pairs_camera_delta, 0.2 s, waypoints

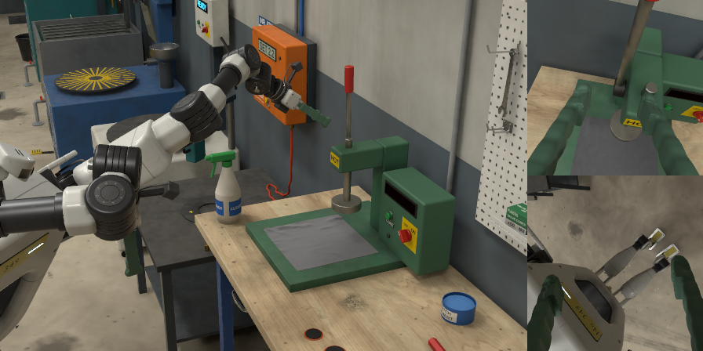R -274 125 1369, -13 56 82, 40 79 -47, 124. L 171 -177 2149, 75 41 52, 38 38 -84, 56. Camera 2064, -1 -91 -42

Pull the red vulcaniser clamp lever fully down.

R: position x=+0 y=+0 z=+0 | L: position x=+26 y=-79 z=-35 rotation rx=+0.1 ry=+0.4 rz=-0.4 grip=+4
